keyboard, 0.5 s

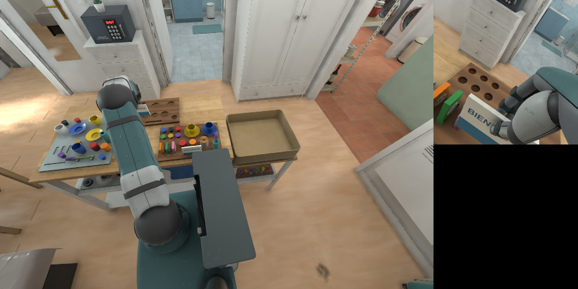R -484 676 746, -23 97 -2, -14 -1 99, 3, tips 15 37 124, 21 56 125, 5 55 125. Base. Head -100 56. Camera 1641, 0 82 57, 100 0 0

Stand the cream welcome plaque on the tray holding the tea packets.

> x3 B -33 0 0.0
